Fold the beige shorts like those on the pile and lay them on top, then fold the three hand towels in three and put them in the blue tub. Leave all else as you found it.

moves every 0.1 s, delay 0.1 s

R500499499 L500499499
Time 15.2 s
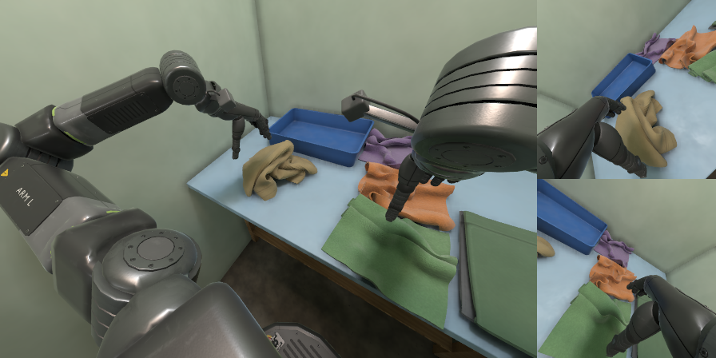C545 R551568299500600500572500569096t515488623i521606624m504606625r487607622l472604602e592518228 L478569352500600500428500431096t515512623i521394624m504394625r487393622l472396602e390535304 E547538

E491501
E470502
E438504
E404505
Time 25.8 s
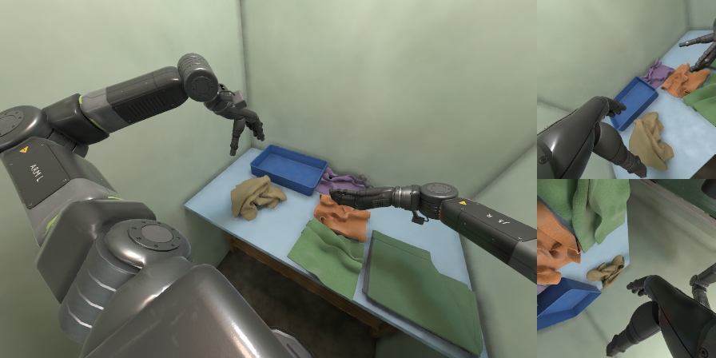C542 R567609356468519593416540463096t515488623i521606624m504606625r487607622l472604602e605562247 L482574367500600499434500425096t515512623i521394624m504394625r487393622l472396602e397543316 E542542

hold
L500498498
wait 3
R500498498
R500497497
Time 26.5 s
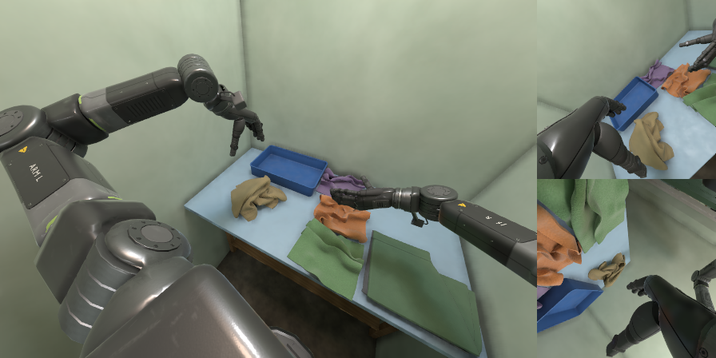C542 R567610356470519593414538465096t515488623i521606624m504606625r487607622l472604602e605563247 L482574367500600500434500425096t515512623i521394624m504394625r487393622l472396602e397542316 E542542

hold
hold
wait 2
R499499499500501501500
R497499501500503503500
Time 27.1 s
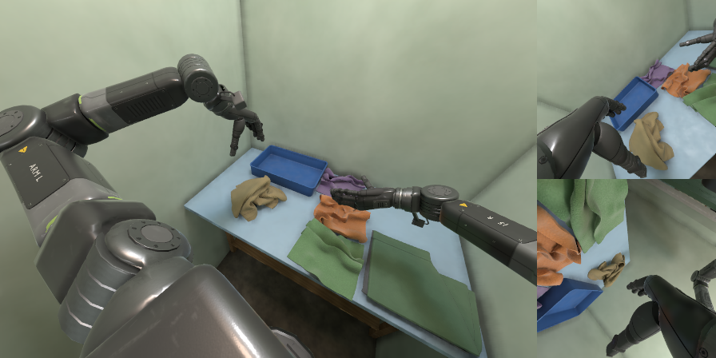C542 R567609356470519593415538465096t515488623i521606624m504606625r487607622l472604602e605563247 L482574367500600500434500425096t515512623i521394624m504394625r487393622l472396602e397542316 E542542

R494499504500506505500
R492499506500508507500
R489500508499511509500e499514499
R488500509498513512500e499518497
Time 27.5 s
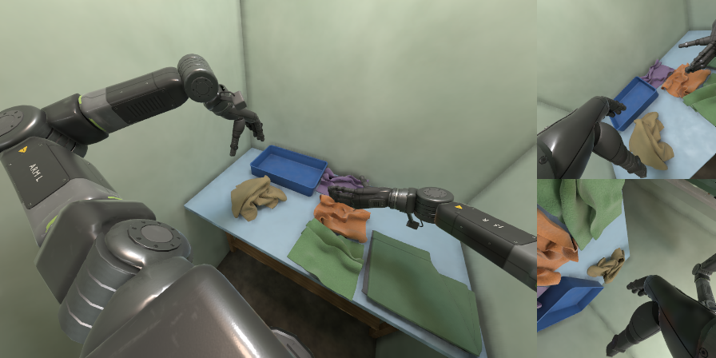C542 R566609358475518595410533470096t515488623i521606624m504606625r487607622l472604602e605565247 L482574367500600500434500425096t515512623i521394624m504394625r487393622l472396602e397542316 E542542

R488499510498516514500e499520496
R489497510497518517500e498521496
R490497509496520519500e497523496
R492496508495522521500e496526495
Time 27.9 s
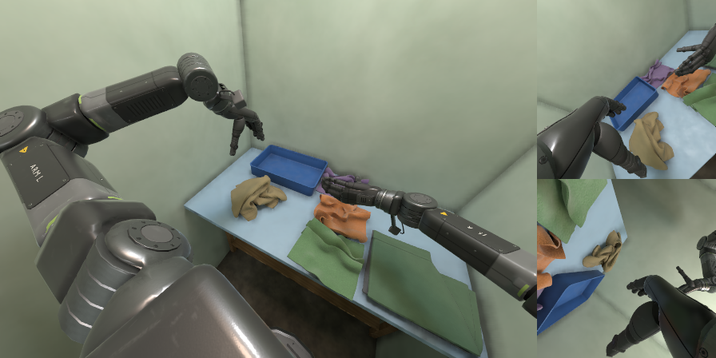C542 R562609362492518598402515489096t515488623i521606624m504606625r487607622l472604602e604571246 L482573367500600499434500425096t515512623i521394624m504394625r487393622l472396602e397542316 E542542

R496496505494524523500e496527493
R500496502493526525500
R504498498492527527500
R508500494491527528500e492531490
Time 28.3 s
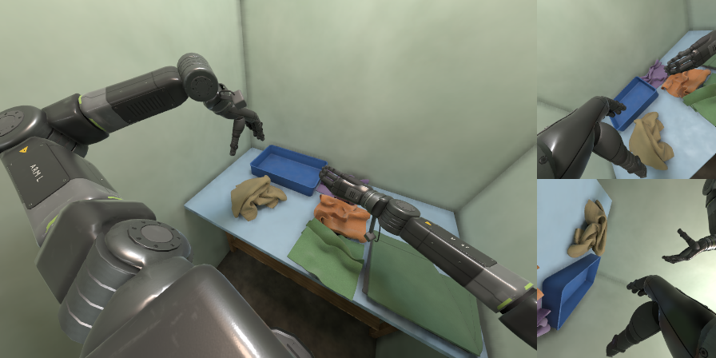C542 R561608365517528594404484522096t515488623i521606624m504606625r487607622l472604602e603582243 L482573367500600499434500425096t515512623i521394624m504394625r487393622l472396602e397542316 E542542

R513501489490528529500
R516502485490529529500
R518506480489529529500
R520508475489529529500
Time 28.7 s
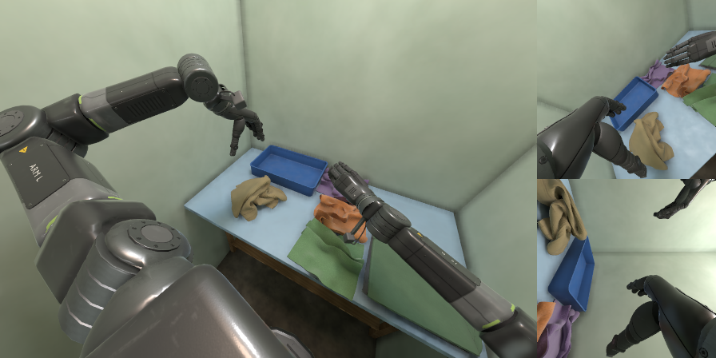C542 R566610361534551579431457558096t515488623i521606624m504606625r487607622l472604602e600594239 L482573367500600500434500425096t515512623i521394624m504394625r487393622l472396602e397542316 E542542

R521510470489528528500
R521512466489527526500
R520514463489527525500
R518514461489526523500
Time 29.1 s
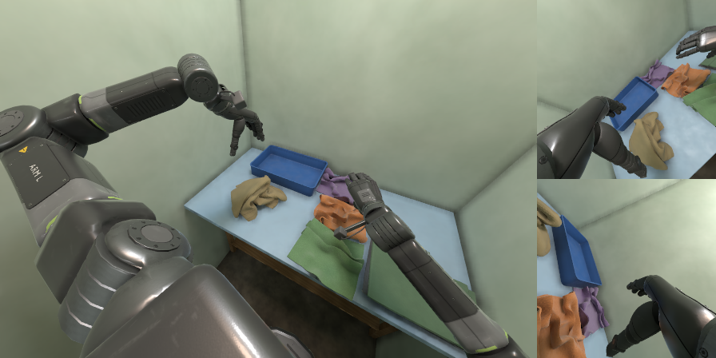C542 R574615349535576555478450584096t515488623i521606624m504606625r487607622l472604602e596605233 L482573367500600500434500425096t515512623i521394624m504394625r487393622l472396602e397542316 E542542

R517514461489524522500
R515513461490522519500e489518488
R512512463490520517500e489517490
R509511466491518514500e489514491
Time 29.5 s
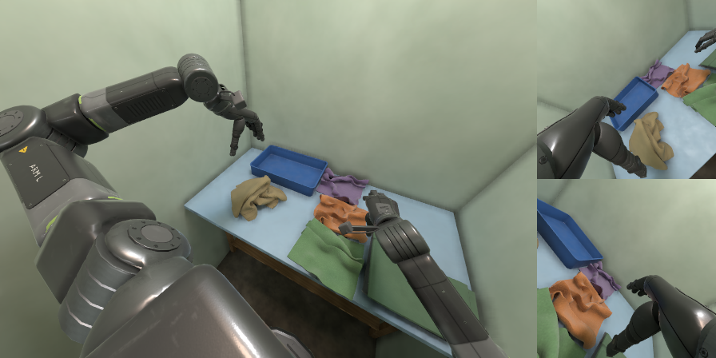C542 R580621334524591533521462590096t515488623i521606624m504606625r487607622l472604602e593612227 L482573367500600500434500425096t515512623i521394624m504394625r487393622l472396602e397542316 E542542

R508509470492515512500e492510493
R506507475494512509500
R504506480495510507500
R503503486496507505500
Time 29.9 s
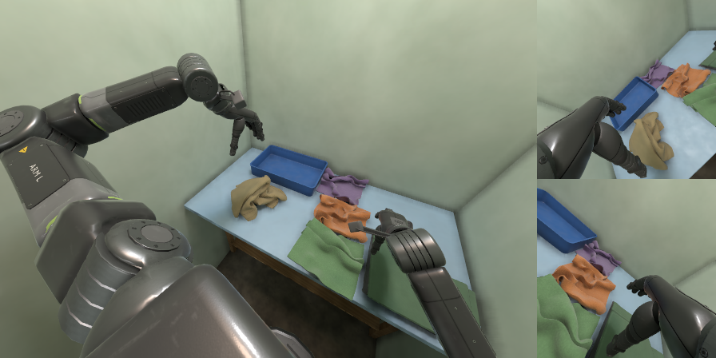C542 R583625321513597519546477586096t515488623i521606624m504606625r487607622l472604602e590617223 L482573367500600500434500425096t515512623i521394624m504394625r487393622l472396602e397542316 E542542

R502501492
R501500497499501501500
hold
hold
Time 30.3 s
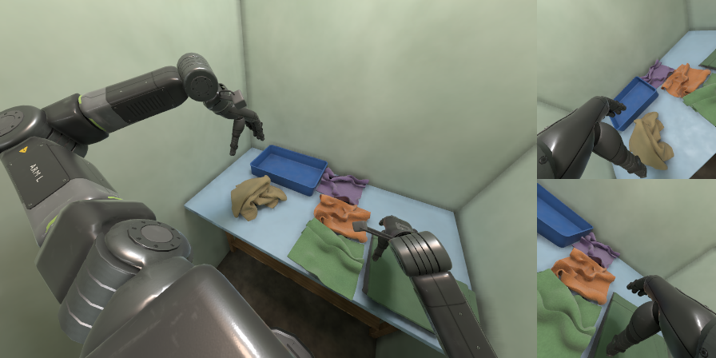C542 R583627317509598515552483584096t515488623i521606624m504606625r487607622l472604602e589618222 L482573367500600500434500425096t515512623i521394624m504394625r487393622l472396602e397542316 E542542

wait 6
L503502500501500500500
L507507502502501501500
L512514503502502502500
R501500500 L517521505503503502500
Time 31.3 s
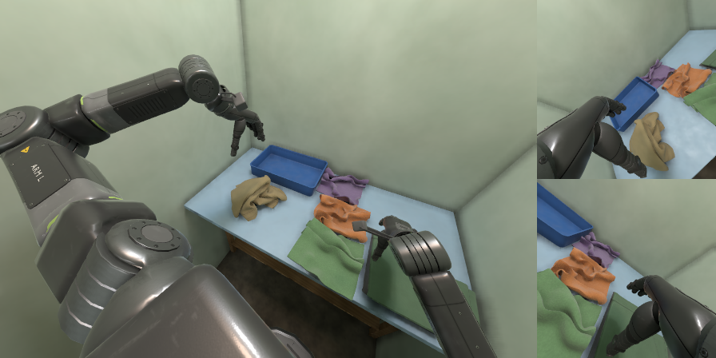C542 R583627317509598515552483584096t515488623i521606624m504606625r487607622l472604602e589618222 L483574367500600501433500425096t515512623i521394624m504394625r487393622l472396602e397543317 E542542

L523528505504504501500
L529534505505504501500
L534539503506505500500
L539541500507505499500
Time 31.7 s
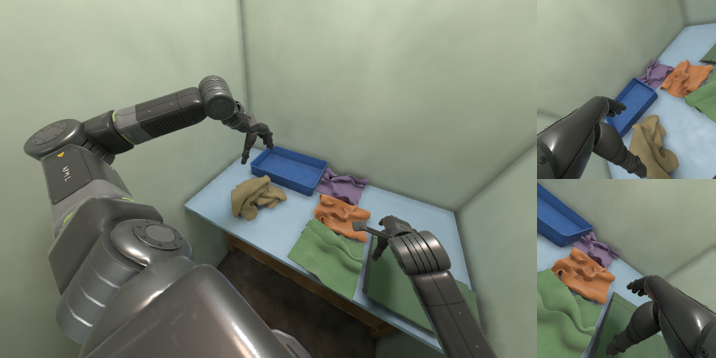C542 R583627317509599515552483584096t515488623i521606624m504606625r487607622l472604602e589618222 L491585370498600505430502429096t515512623i521394624m504394625r487393622l472396602e403553324 E542542

L542542495508504497500e526550515
L544541490508503495500e527556510
L543539486508503493500e527559502
L542535483507502492500e527558496
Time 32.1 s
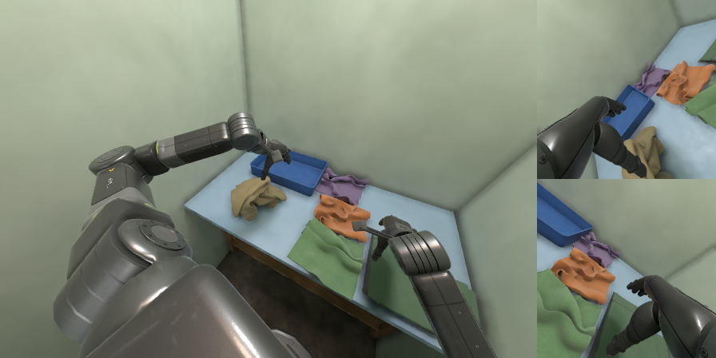C542 R583627317509599515552483584096t515488623i521606624m504606625r487607622l472604602e589618222 L507602369502599515426511433096t515512623i521394624m504394625r487393622l472396602e413573331 E542542

L540530480507500490500e527557490
L537525478506499489500e526555484
L533519478506498489500e524551480
L527514479505496490500e522545478
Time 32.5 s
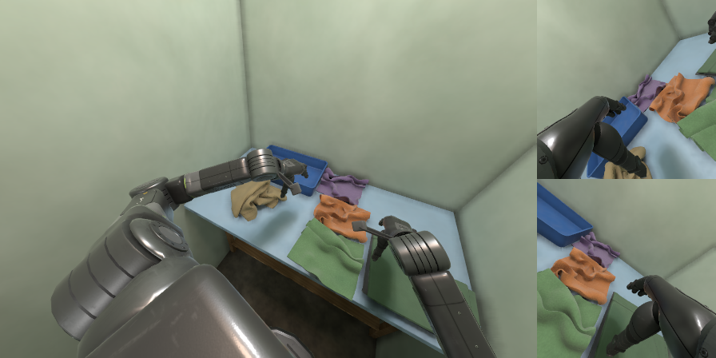C542 R583627317509599514552483584096t515488623i521606624m504606625r487607622l472604602e588618222 L523614363514596523428526436096t515512623i521394624m504394625r487393622l472396602e423595328 E542542

L522510481504496491500e519538477
L516507484503496492500e516532477
L512504487502496493500e513525480
L508502490501497495500e509517486
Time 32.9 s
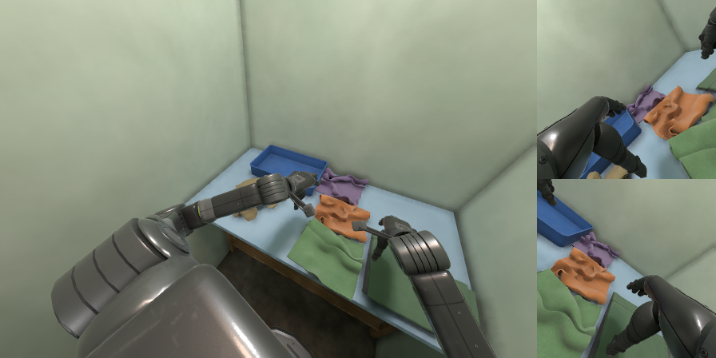C542 R583627318509599515552483584096t515488623i521606624m504606625r487607622l472604602e588618222 L533619356525592529435538434096t515512623i521394624m504394625r487393622l472396602e431612319 E542542

L505500493501498497500
hold
hold
hold
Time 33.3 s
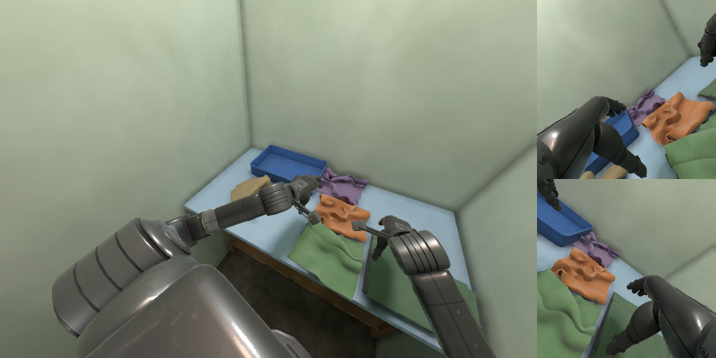C542 R583627318509599515552483584096t515488623i521606624m504606625r487607622l472604602e588618222 L535620353528591531440542432096t515512623i521394624m504394625r487393622l472396602e434616315 E542542

hold
L501499499
L501498498
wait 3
Le503505495
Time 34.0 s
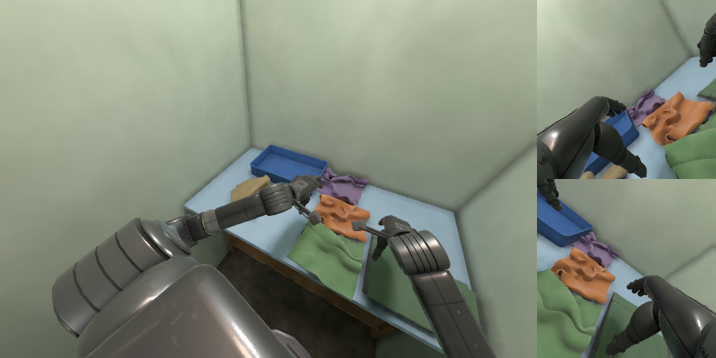C542 R583627318509599515552483584096t515488623i521606624m504606625r487607622l472604602e588618222 L535620353528591531440542433096t515512623i521394624m504394625r487393622l472396602e434616315 E542542

Le509514485
Le516523475
Le520526470
Le523525469
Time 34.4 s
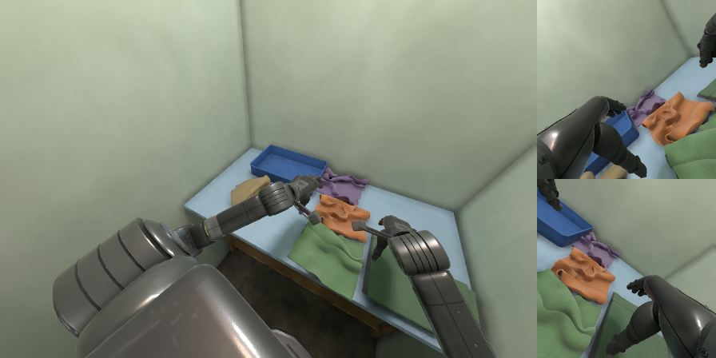C542 R583627318509599515552483584096t515488623i521606624m504606625r487607622l472604602e588618222 L535620353529591531439542433096t515512623i521394624m504394625r487393622l472396602e437621310 E542542

Le525523468
Le527520468
Le528517469
Le521511478
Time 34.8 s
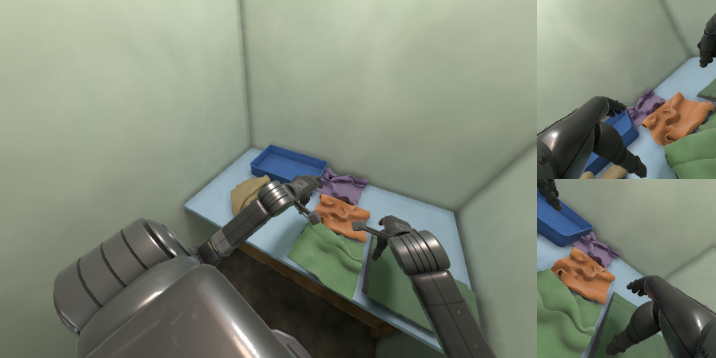C542 R583627318509599515552483584096t515488623i521606624m504606625r487607622l472604602e588618222 L535620353529591531439542433096t515512623i521394624m504394625r487393622l472396602e446630298 E542542

hold
hold
R500499499
hold
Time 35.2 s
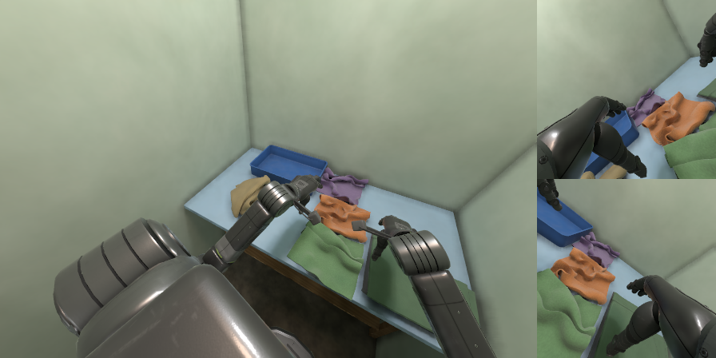C542 R583627318509599515552483584096t515488623i521606624m504606625r487607622l472604602e588618222 L535620353528591531439542433096t515512623i521394624m504394625r487393622l472396602e451633292 E542542

hold
B500502503
B501510514
B501521530
B502532546
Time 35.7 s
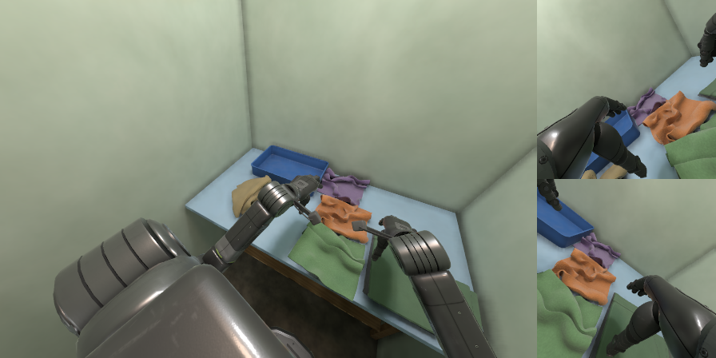C542 R582627318509598515552483584096t515488623i521606624m504606625r487607622l472604602e587618223 L535620354528591532439542433096t515512623i521394624m504394625r487393622l472396602e450633293 E542542

B502541558
B501548567
B501550571
B501548570
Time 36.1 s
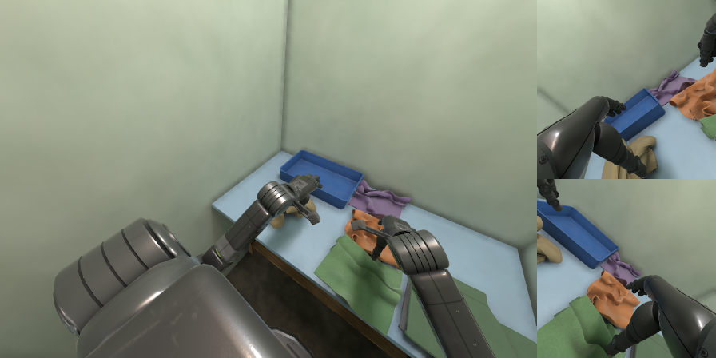C542 R582627318509599515552483584096t515488623i521606624m504606625r487607622l472604602e587618223 L535620354528591531439542432096t515512623i521394624m504394625r487393622l472396602e450633292 E542542

B501544563
B501537553
B501527539
B501516523
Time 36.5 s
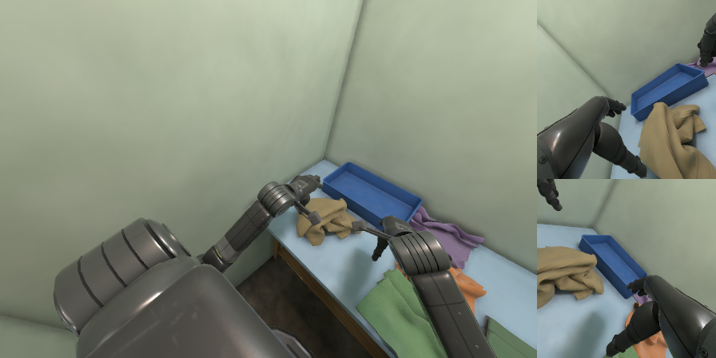C543 R583627317509599514552483584096t515488623i521606624m504606625r487607622l472604602e589618221 L536620353529591531440542432096t515512623i521394624m504394625r487393622l472396602e452633291 E542542

hold
hold
hold
hold
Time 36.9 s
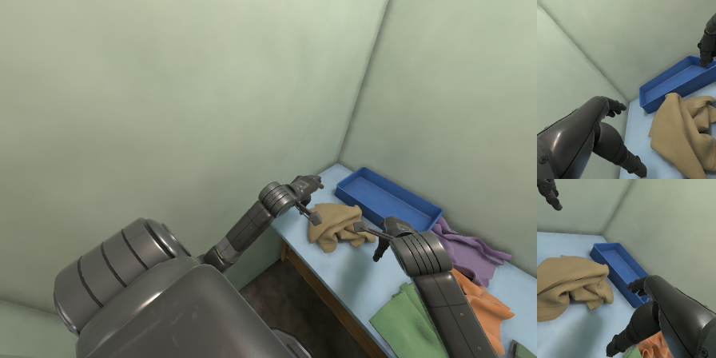C542 R584627317509599514552483584096t515488623i521606624m504606625r487607622l472604602e589618221 L536620353528591531439542433096t515512623i521394624m504394625r487393622l472396602e452633292 E542542

L497500502
hold
hold
hold
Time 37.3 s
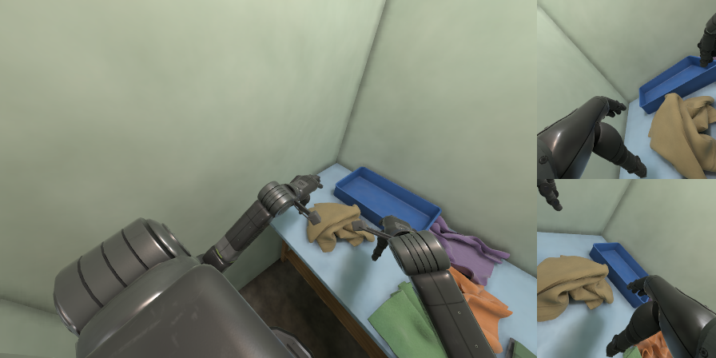C542 R583627318509599515552483584096t515488623i521606624m504606625r487607622l472604602e588618222 L535620353528591531440542433096t515512623i521394624m504394625r487393622l472396602e452633292 E542542

hold
E493501
E471505
E439511
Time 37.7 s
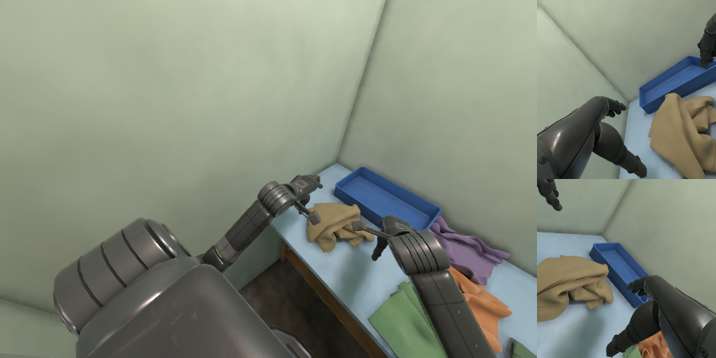C542 R582627318509599515552483584096t515488623i521606624m504606625r487607622l472604602e588618223 L535620354528591532440542432096t515512623i521394624m504394625r487393622l472396602e451633292 E542542

E406518
E384522
E378523
E391521
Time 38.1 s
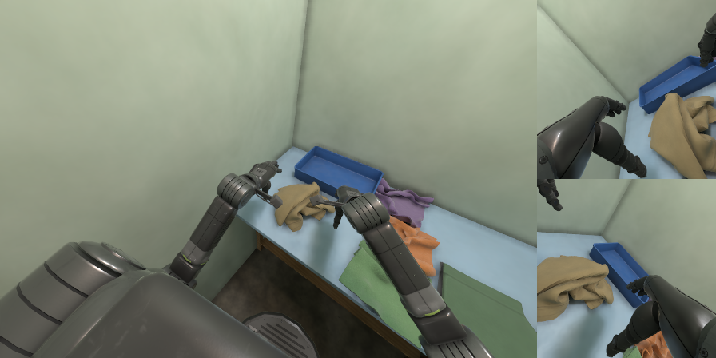C546 R549625340504599517523483596096t515488623i521606624m504606625r487607622l472604602e585616252 L493618359517591539464542417096t515512623i521394624m504394625r487393622l472396602e433632274 E523546

E423515
hold
hold
hold
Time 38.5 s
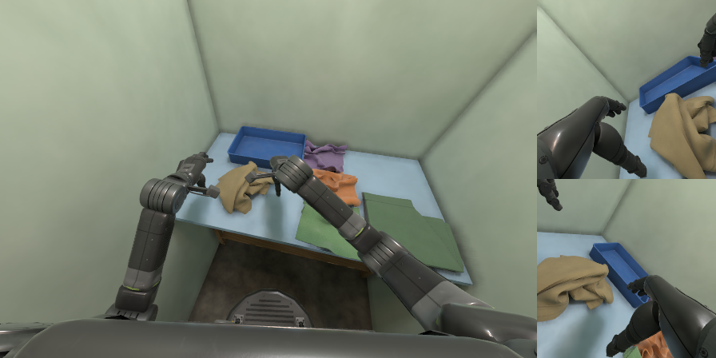C550 R503624352497599517485483597096t515488623i521606624m504606625r487607622l472604602e569615283 L444617348501591542498542409096t515512623i521394624m504394625r487393622l472396602e420630247 E501550

hold
hold
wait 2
R499502500t500503501i500499500m500499500r500499500l500499500
R498504501501501500500t500508502i500496501m500498500r500496500l500497502
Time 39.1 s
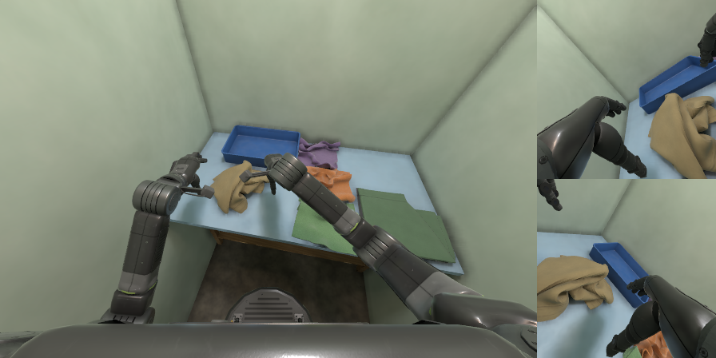C550 R501624352497599517483483597096t515488623i521606624m504606625r487607622l472604602e568615285 L441617347500591542500542409096t515512623i521394624m504394625r487393622l472396602e420630245 E500550

R497508503502502500500t500502500i500499500m500499500
R497510504503503500500t500510502i500494502m500495500r500495500l500497502
R496512505502503501500t500501500i500497501m500498500r500498500l500501500
R496512504502503501500t500503500i500494500m500495500r500495500l500498501
